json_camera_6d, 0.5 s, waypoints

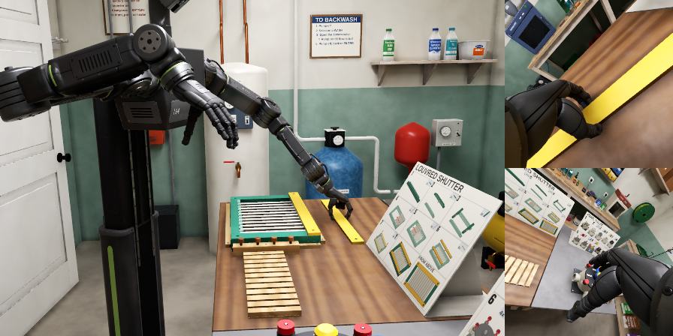R -81 -51 826, 2 98 21, 94 6 -32, 81, tips 13 -10 103, 18 89 104, 3 90 105, -11 90 102, -24 88 86. L 320 181 1608, 2 98 22, -100 3 -5, 36, tips 13 -16 104, 20 -65 105, 5 -65 105, -8 -34 54, -18 -33 49. Base. Camera 539, -2 -98 -21
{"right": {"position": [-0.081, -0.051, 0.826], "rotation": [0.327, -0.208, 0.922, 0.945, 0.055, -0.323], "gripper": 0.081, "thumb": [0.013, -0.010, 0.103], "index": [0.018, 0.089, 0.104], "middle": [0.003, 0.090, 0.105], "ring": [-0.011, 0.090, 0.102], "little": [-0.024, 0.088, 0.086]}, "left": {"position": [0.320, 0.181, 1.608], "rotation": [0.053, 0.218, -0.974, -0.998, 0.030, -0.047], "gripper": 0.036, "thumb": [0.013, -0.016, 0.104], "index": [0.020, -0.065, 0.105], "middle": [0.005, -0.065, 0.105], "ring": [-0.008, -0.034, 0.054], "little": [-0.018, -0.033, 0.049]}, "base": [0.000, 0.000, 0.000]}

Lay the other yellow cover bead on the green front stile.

{"right": {"position": [-0.081, -0.051, 0.826], "rotation": [0.327, -0.208, 0.922, 0.945, 0.055, -0.323], "gripper": 0.081, "thumb": [0.013, -0.010, 0.103], "index": [0.018, 0.089, 0.104], "middle": [0.003, 0.090, 0.105], "ring": [-0.011, 0.090, 0.102], "little": [-0.024, 0.088, 0.086]}, "left": {"position": [0.315, 0.132, 1.597], "rotation": [0.053, 0.218, -0.974, -0.998, 0.030, -0.048], "gripper": 0.021, "thumb": [0.013, -0.024, 0.103], "index": [0.019, -0.061, 0.105], "middle": [0.005, -0.059, 0.104], "ring": [-0.008, -0.034, 0.051], "little": [-0.017, -0.033, 0.045]}, "base": [0.000, 0.000, 0.000]}
